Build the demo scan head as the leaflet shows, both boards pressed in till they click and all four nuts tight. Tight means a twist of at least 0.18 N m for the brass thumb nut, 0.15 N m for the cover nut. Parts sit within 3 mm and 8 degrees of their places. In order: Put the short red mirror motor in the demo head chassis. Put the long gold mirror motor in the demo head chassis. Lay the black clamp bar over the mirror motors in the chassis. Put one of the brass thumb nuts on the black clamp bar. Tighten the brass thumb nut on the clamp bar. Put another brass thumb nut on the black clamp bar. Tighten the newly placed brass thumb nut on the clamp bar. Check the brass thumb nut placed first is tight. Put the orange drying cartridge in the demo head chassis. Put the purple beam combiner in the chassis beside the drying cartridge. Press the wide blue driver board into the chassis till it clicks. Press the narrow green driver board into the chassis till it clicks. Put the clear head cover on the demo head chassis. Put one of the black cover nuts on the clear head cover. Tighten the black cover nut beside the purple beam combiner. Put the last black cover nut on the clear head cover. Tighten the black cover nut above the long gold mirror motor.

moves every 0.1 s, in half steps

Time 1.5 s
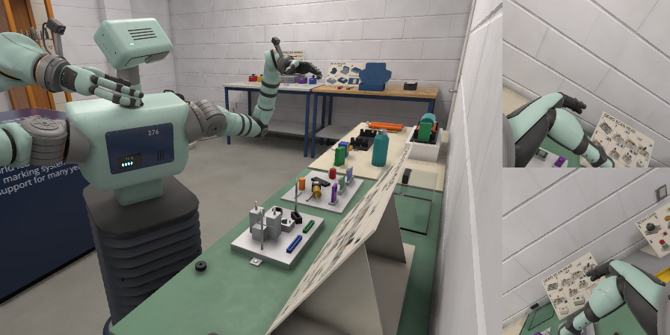C521 R445520399580530551549516414081t513490603i518589604m503590605e339540373 L541522504486522403401493513081t513510603i518411604m503411605e506580572

R496498501 L496496501
hold
Li501500500
R498496501 L498498501m501500500
Li502500500m502500500
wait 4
L499500503i500501500
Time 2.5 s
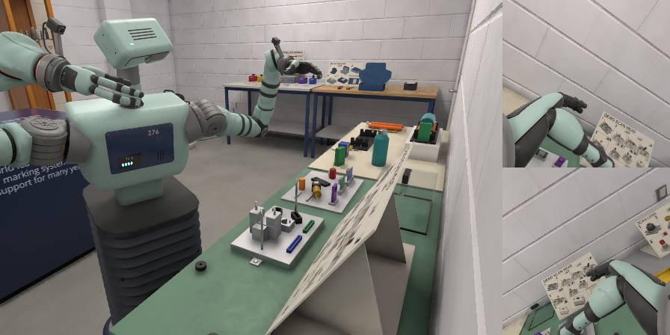C521 R445520399580530551549516414081t513490603i518589604m503590605e339540373 L541522504486522403401493513081t513510603i520411604m505411605e506580572

L505514507508498499500t500494501i500509501m500506500
L512530510515496499500t500489501i500514501m500512500
L515534512517494500500t500488501i500514501m500512500
L513532512517494500500t500488500i500512500m500512500
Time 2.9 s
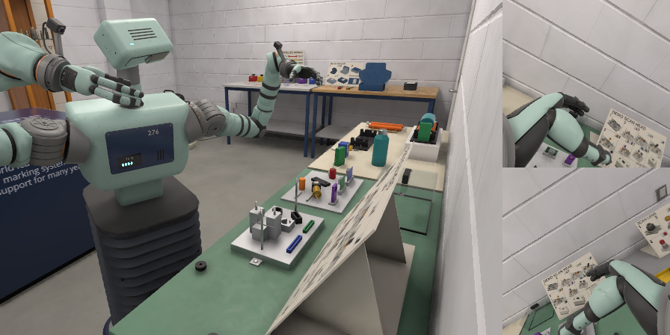C521 R445520399580530551549516414081t513490603i518589604m503590605e339540373 L543527505488529405401492510070t513503605i520422605m505419605e504581573

L513532512517494500500t500489500i500509500m500512500
L513532512517494500500t500495500i500503500m500507500e494506502
L512528510515496499500t500495500i500503500m500505500e497508499
L512526508513496500500t500499500i500501500m500501500
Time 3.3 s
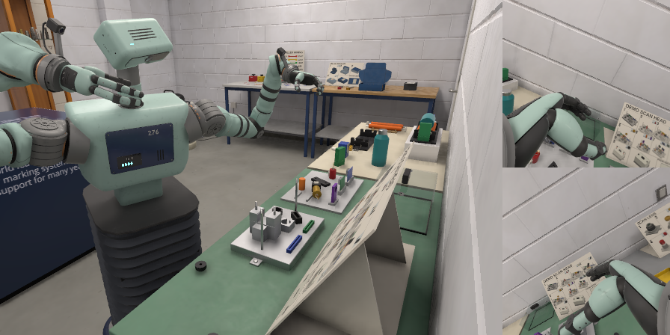C521 R445520399580530551549516414081t513490603i518589604m503590605e339540373 L547536508492542409401491505048t513492605i520432606m505431605e502582574

L512528508515496501500t500489499i500506499m500505499
L512532510517494500500t500499500i500501500m500502500
L513532512515494501500t500492499i500504499m500505499
L512530510515496499500t500502500i500498500m500499500
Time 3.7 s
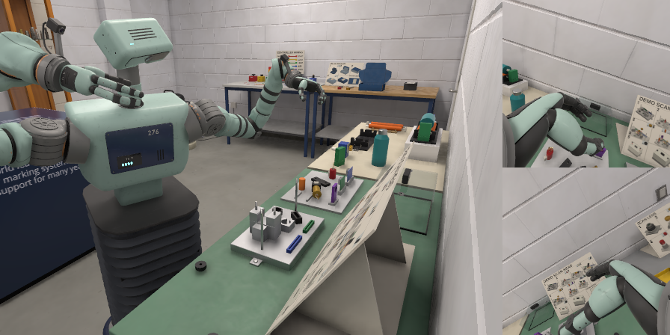C521 R445520399580530551549516414081t513490603i518589604m503590605e339540373 L551544510495552415401490500039t513486604i520435605m505435605e500582575

L512526508515496499500
L510524509513496500500
L511528511515494501500e499508498
L513532512517494500500e499508498
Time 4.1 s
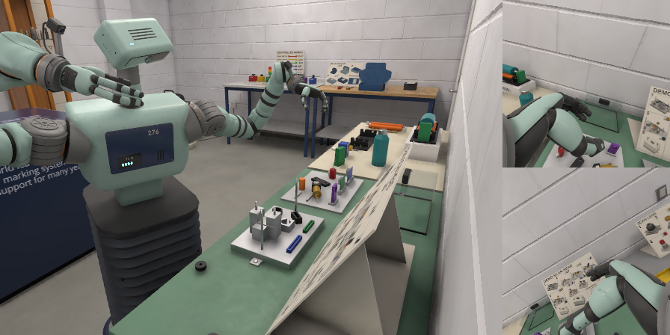C521 R445520399580530551549516414081t513490603i518589604m503590605e339540373 L554551513498561421401490495041t513487604i520434605m505433605e499583575

L514532510515496501500
L514528508515496499500
L512526508515496499500
L510526509513494500500
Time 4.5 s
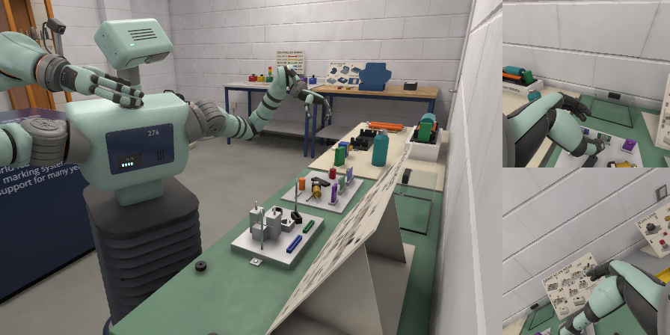C521 R446520399580530551549516414081t513490603i518589604m503590605e339540373 L557558514500569427401491492042t513488604i520434605m505433605e498584575

L512530510515494499500
L514534510517494500500e500508496
L512532510515496501500
L510526509513496500500
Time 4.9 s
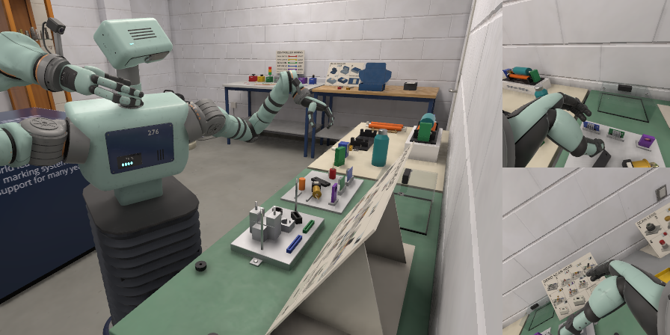C521 R445520399581530551549516414081t513490603i518589604m503590605e339540373 L561567517503577436401492486042t513488604i520434605m505433605e497586575

L512526508513496500500
L512530508515494501500
L514532510517494500500
L515532512516496498500e504512492
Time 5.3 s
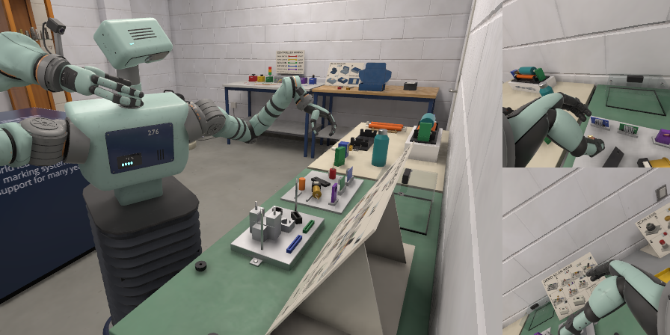C521 R445520399580530551549516414081t513490603i518589604m503590605e339540373 L564575519505584446402494482042t513488604i520434605m505433605e497587575

L512530510515496499500e505514490
L509526507513496500500
L512526508513494500500
L514532510515494501500
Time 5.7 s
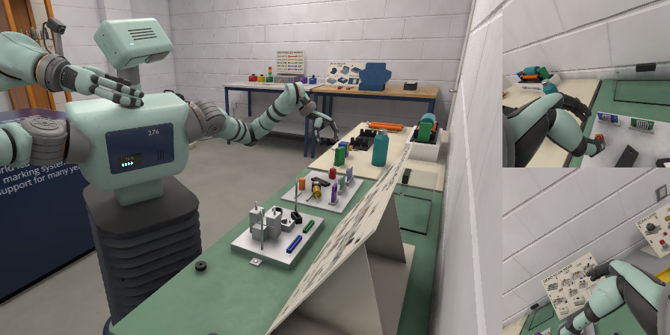C521 R445520399580530551549516414081t513490603i518589604m503590605e339540373 L568582521506589455403496478042t513488604i520434605m505433605e497589573

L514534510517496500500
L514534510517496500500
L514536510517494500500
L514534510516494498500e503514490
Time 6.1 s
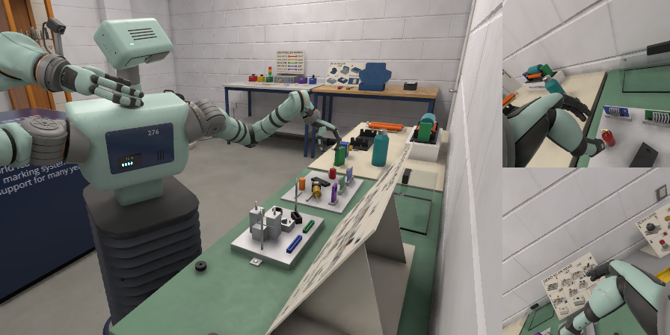C521 R445520399580530551549516414081t513490603i518589604m503590605e339540373 L571591524507594467403498474042t513488604i520434605m505433605e498590572

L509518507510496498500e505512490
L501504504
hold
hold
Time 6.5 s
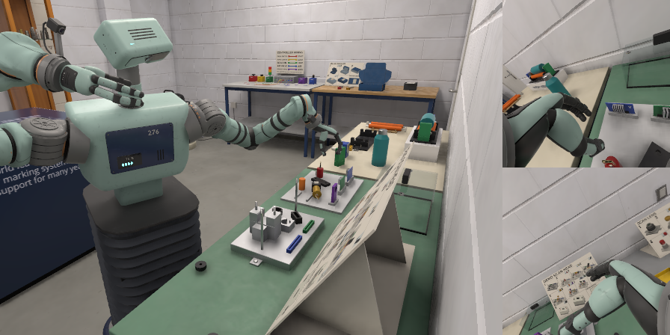C521 R446520399580530551549516414081t513490603i518589604m503590605e339540373 L573594525508596472404500472042t513488604i520434605m505433605e498592571

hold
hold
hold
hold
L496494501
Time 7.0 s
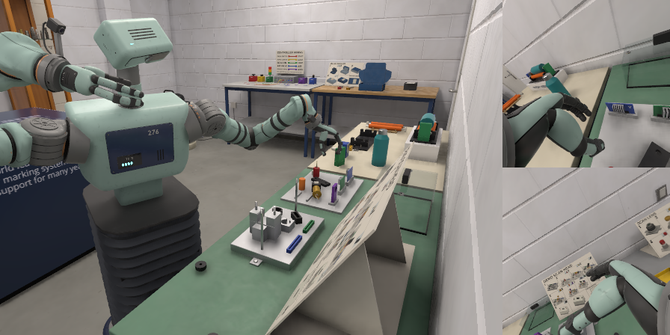C521 R445520399580530551549516414081t513490603i518589604m503590605e339540373 L573594525508596472404500472042t513488604i520434605m505433605e498592571

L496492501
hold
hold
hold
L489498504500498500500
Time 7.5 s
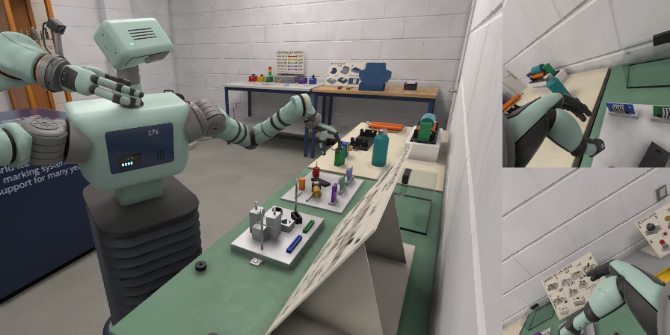C521 R445520399580530551549516414081t513490603i518589604m503590605e339540373 L573593525508596472404500472042t513488604i520434605m505433605e498592571

L481496505500496500500
L479496506500496500500
L479496506500496500500
L479496506500496500500
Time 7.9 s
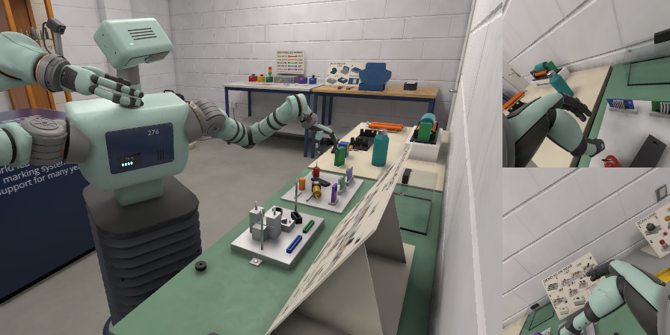C521 R445520399580530551549516414081t513490603i518589604m503590605e339540373 L568593526509596472405500469042t513488604i520434605m505433605e495591573

L479496508500496500500
L481498507500496500500
L481498507500496500500
L481496505500496500500
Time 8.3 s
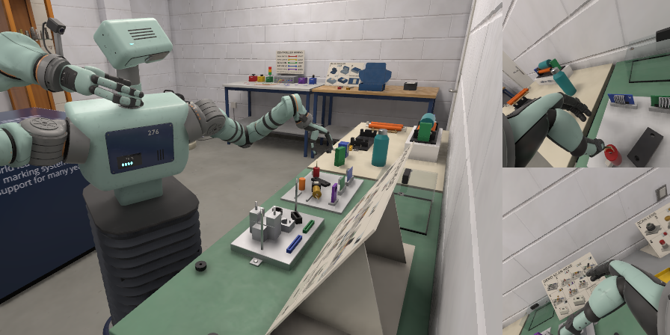C521 R445520399580530551549516414081t513490603i518589604m503590605e339540373 L565593527510596472406500466042t513488604i520434605m505433605e492591575

L479496506500496500500
L479496506500496500500
L479498508501496502500
L479498508501496502500
